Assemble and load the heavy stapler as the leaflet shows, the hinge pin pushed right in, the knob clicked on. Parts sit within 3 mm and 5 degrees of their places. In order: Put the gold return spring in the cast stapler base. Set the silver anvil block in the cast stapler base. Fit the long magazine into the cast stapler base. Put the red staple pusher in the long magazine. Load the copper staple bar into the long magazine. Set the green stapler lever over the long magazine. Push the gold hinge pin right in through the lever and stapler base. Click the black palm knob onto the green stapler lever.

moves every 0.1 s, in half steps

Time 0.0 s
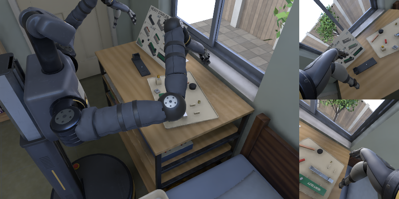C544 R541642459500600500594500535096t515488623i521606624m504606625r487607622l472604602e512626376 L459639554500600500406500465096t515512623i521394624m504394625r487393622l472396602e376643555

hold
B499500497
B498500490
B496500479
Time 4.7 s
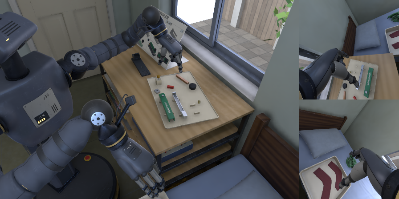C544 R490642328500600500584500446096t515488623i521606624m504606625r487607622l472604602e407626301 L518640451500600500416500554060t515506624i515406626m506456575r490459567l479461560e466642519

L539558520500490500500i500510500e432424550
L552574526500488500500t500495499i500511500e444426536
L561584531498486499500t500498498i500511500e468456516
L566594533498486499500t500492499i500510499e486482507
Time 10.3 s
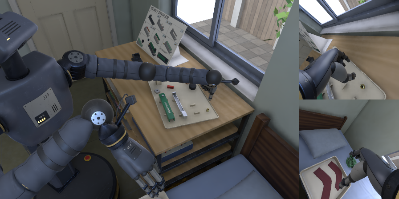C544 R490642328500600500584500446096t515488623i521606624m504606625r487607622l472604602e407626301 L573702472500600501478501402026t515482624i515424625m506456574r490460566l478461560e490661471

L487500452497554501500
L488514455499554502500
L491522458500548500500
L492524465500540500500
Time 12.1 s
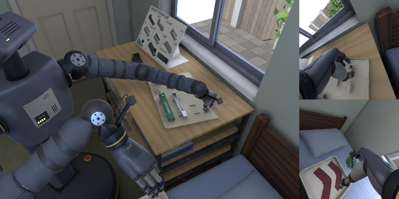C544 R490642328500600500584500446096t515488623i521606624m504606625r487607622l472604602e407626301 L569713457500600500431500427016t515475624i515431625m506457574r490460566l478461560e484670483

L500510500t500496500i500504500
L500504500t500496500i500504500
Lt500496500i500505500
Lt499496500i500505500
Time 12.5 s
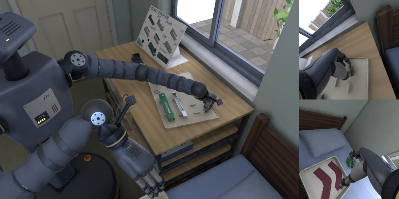C544 R490642328500600500584500446096t515488623i521606624m504606625r487607622l472604602e407626301 L570715458500600500431500427008t516470624i515436625m506457574r490460566l478461560e484671483

Lt499496500i500505500
Lt499496500i500505500
Lt500495500i501506500
Lt500499499i500503499
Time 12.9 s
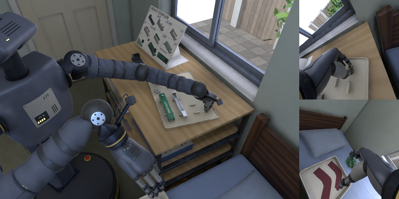C544 R490642328500600500584500446096t515488623i521606624m504606625r487607622l472604602e407626301 L570714458500600500431500427004t515466625i515439626m506457574r490460566l478461560e484671483

L498502499t501495498i501506498m500500499r500500499l500500499
Lt501490496i501510496m500500497r500500497l501500497
Lt501488496i502511496
Li502511496m500500497r500500497
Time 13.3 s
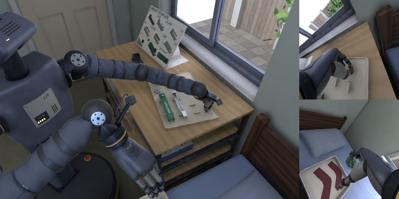C544 R490642328500600500584500446096t515488623i521606624m504606625r487607622l472604602e407626301 L569715458500600500431500427001t515465624i516441625m506456572r490460564l479461557e484671483

Lm500500497r500500497l501500497
L500500500m500500497
L500494500t501490497m500500497r500500497
L500486500m500500497r500500497l500500498
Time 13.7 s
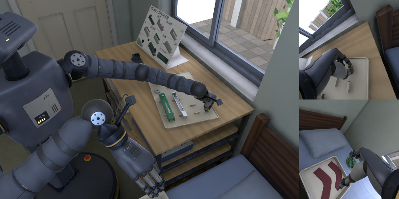C544 R490642328500600500584500446096t515488623i521606624m504606625r487607622l472604602e407626301 L569714457500600500431500427001t515465624i516441625m506456569r490460561l479461555e484671483

L496472505
L490460511500498500500m500500497r500499497l500500498
L476450528500494500500
L458446547500490500500m500500497l500499499
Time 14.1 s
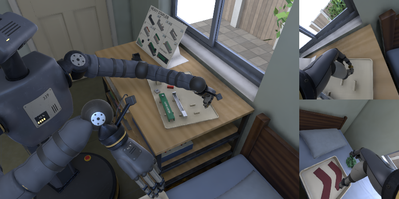C544 R490642327500600500584500446096t515488623i521606624m504606625r487607622l472604602e407626301 L567706460500600500433500426001t515465624i516441625m506456565r491459558l479461552e483668487

L440450567499488502500
L427452581499484502500m500499498r499499499l500499499
L420456591500482500500e450450598
L417464594499482502500e439430602
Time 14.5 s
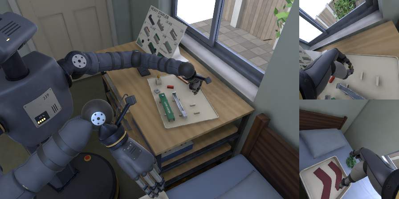C544 R490642328500600500584500446096t515488623i521606624m504606625r487607622l472604602e407626301 L555697474501600500440500420002t515465624i516441625m506455563r490459557l479460552e474661506

L414476595499482502500r500498499l500499499e433406597
L414484595499480502500
L416492591501482503500e427328563
L417494589501482503500
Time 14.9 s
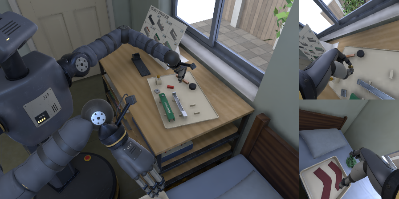C544 R490642328500600500584500446096t515488623i521606624m504606625r487607622l472604602e407626301 L534693497501600500453501412002t515465624i516441625m506455563r490457556l478459551e459633524

L414496595499480502500
L413498596499480502500
L412500598499480502500
L412500598499480502500
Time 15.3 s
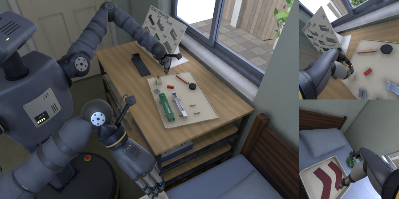C544 R490642327500600500584500446096t515488623i521606624m504606625r487607622l472604602e407626301 L518693514500600500464500407002t515465624i516441625m506455563r490457556l478459551e443607526

L413504596500480500500
L415510593500480500500
L415518593501482503500
L418526592501482503500
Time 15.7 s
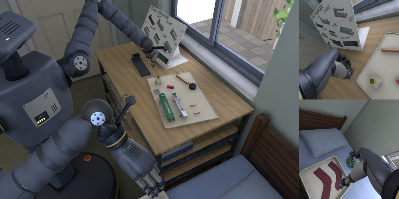C544 R490642328500600500584500446096t515488623i521606624m504606625r487607622l472604602e407626301 L497695538500600500480500402002t515465624i516441625m506455563r490457556l478459551e429597525

L422534587500482500500
L428538579500484500500
L444536562502488501500
L463534542502490501500
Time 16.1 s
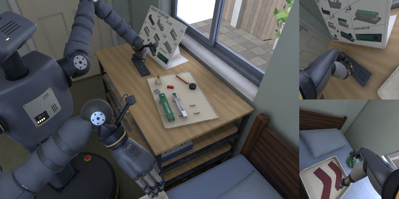C544 R490642328500600500584500446096t515488623i521606624m504606625r487607622l472604602e407626301 L482703554500600500492500400002t515465624i516441625m506455563r490457556l478459551e424596526

L481528522
L494520508
hold
hold
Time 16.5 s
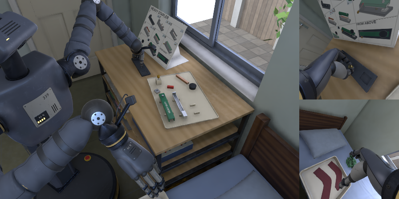C544 R490642328500600500584500446096t515488623i521606624m504606625r487607622l472604602e407626301 L479707557500600500494500400002t515465624i516441625m506455563r490457556l478459551e425598527

hold
L498500499
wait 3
L500500500
L500502500
L500506500
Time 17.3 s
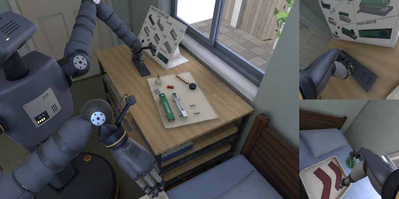C544 R490642328500600500584500446096t515488623i521606624m504606625r487607622l472604602e407626301 L479707557500600500494500400002t515465624i516441625m506455563r490457556l478459551e425598527

L502508501
L502508501
L500506500
L500506500
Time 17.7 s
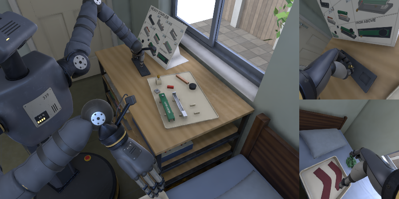C544 R490642328500600500584500446096t515488623i521606624m504606625r487607622l472604602e407626301 L479709557500600500494500400002t515465624i516441625m506455563r490457556l478459551e426599527

L500506500
L500508500
L500510500
L500510500
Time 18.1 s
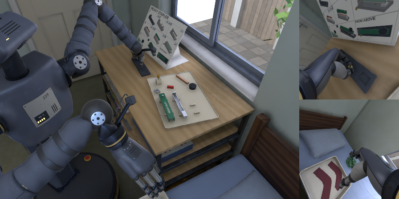C544 R490642328500600500584500446096t515488623i521606624m504606625r487607622l472604602e407626301 L479711558500600500494500400002t515465624i516441625m506455563r490457556l478459551e427600528

L500508500
hold
hold
hold
hold
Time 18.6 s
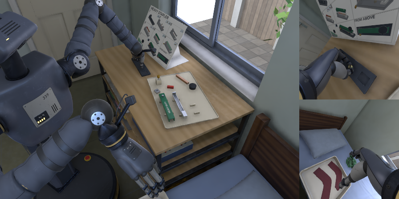C544 R490642328500600500584500446096t515488623i521606624m504606625r487607622l472604602e407626301 L479712558500600500494500400002t515465624i516441625m506455563r490457556l478459551e428601528

hold
hold
Lt500494498i501506498
Lt500499500i500501500
Lt500501500i500499500
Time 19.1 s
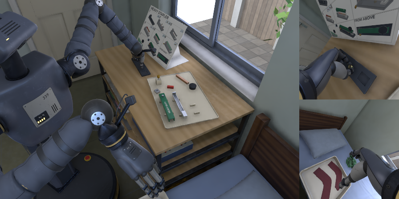C544 R490642328500600500584500446096t515488623i521606624m504606625r487607622l472604602e407626301 L479712558500600500494500400003t515466624i516440626m506455563r490457556l478459551e428601528

Lt500503500i500498500
Lt500504500i500497500
Lt500508500i499493500m500500502r500501502l500501501
Li499493500m500502504r500502504l500501503
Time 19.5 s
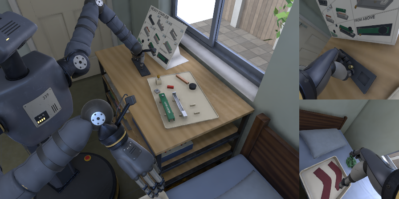C544 R490642328500600500584500446096t515488623i521606624m504606625r487607622l472604602e407626301 L479712558500600500494500400011t515471624i515435626m506455564r490457557l478459551e428601528

Lm500501508r500504505l501502506
Lm500500505r500502506
Lt500501500i500499500m500500503r500500504l500501503
Lm500500502r500499503l500500502
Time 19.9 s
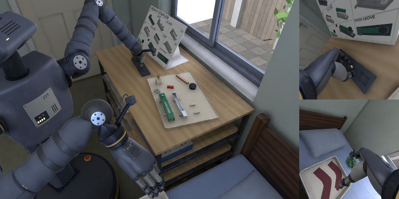C544 R490642328500600500584500446096t515488623i521606624m504606625r487607622l472604602e407626301 L479712558500600500494500400016t515475624i515431625m507456570r490460563l478461557e428601528

Lr500500502l500500502
L500494500m500500502r500500502
L498482499m500500502r500500502l501500502
L498472499m500500502
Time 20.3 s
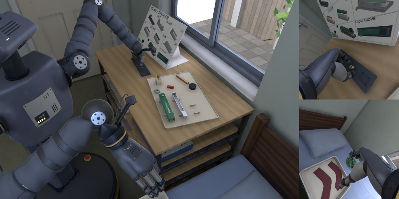C544 R490642328500600500584500446096t515488623i521606624m504606625r487607622l472604602e407626301 L479710558500600500494500400016t515475624i515431626m507457572r490460565l479461559e427600527

L501468498m500500502
L501474498
hold
L500498500
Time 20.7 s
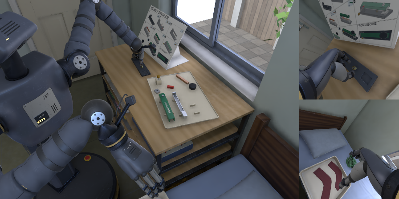C544 R490642328500600500584500446096t515488623i521606624m504606625r487607622l472604602e407626301 L479706557500600500494500400016t515475624i515431626m507457574r490459566l479461559e425597526

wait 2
L500498500t500501500i500499500m500500501
Lt500508502i501490502m499499507
Lt500521502i503478502m498489532
Lt500528501i507469500m498462548
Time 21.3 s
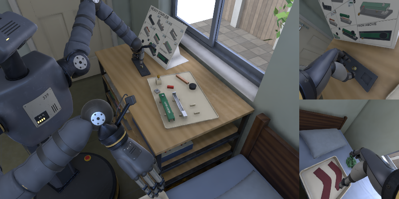C544 R490642328500600500584500446096t515488623i521606624m504606625r487607622l472604602e407626301 L479705558500600500494500400029t515483626i516421628m506456584r490459566l479461559e425597526

Lt500528498i506477498m499447543
Lt500519497i506484497m501454521
Lt500510497m502472503
Lm502485499
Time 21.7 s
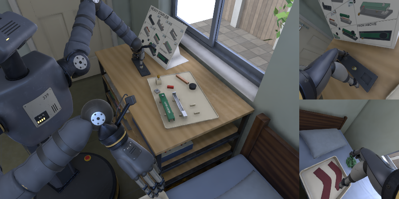C544 R490642328500600500584500446096t515488623i521606624m504606625r487607622l472604602e407626301 L479705558500600500494500400096t515511623i523396625m505403626r490459566l479461559e425597526

Lm501491499
hold
hold
hold
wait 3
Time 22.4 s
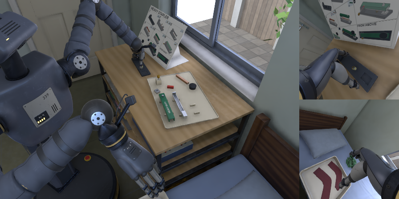C544 R490642328500600500584500446096t515488623i521606624m504606625r487607622l472604602e407626301 L479705558500600500494500400096t515512623i524396625m506394625r490459566l479461559e425597526

L502492490500498500500t500494501i500503500m500503500
L507482479500494500500t500483501i500511500m500511500
L517466459500486500500t500483501i500511500m500513500
L524454438500480500500t500486500i500508499m500512500
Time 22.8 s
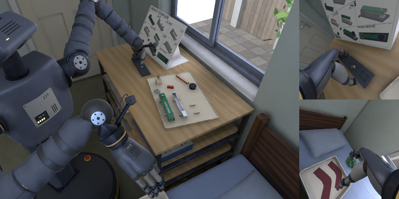C544 R490642328500600500584500446096t515488623i521606624m504606625r487607622l472604602e407626301 L481701553500600500499500400078t515498624i524406626m506403625r490459566l479461559e425595525

L532452418500476500500t500493500i500509499m500512500
L538460405500472500500t500495500i500501500m500502500
L543476394499468502500t500490500i500505500m500503500r500500499l500500499
L545492389497466501500t500498500i500505500m500505500r500501500l500500501
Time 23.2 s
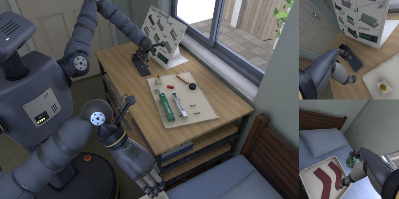C544 R490642327500600500584500446096t515488623i521606624m504606625r487607622l472604602e407626301 L489693533500600501520501402063t515489624i524411625m506411625r490459566l479461559e432596524

L545506389498466499500t500496500i500504500m500503500l500500499
L544518391500466500500t500503500i500503500m500503500r500500501l500500501
L541532398499468502500m500502500
L539546408497472501500
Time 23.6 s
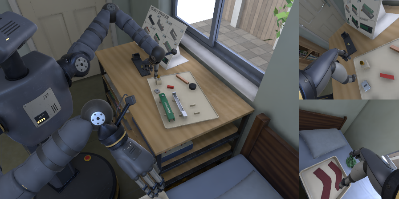C544 R490642328500600500584500446096t515488623i521606624m504606625r487607622l472604602e407626301 L498696510500600501543501410057t515488624i524416625m506415625r490460566l479461560e450613525

L529552428498476499500i500501500
L519548449500484500500
L511534472500492500500
L503520488
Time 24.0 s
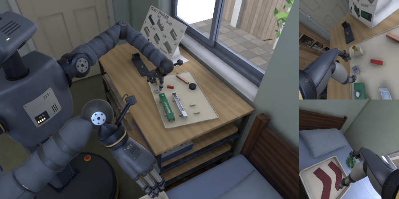C544 R490642328500600500584500446096t515488623i521606624m504606625r487607622l472604602e407626301 L503705499499600500554501416057t515489624i524417625m506417625r490460566l479461560e459634524

L500508496
hold
L500500500
hold
hold
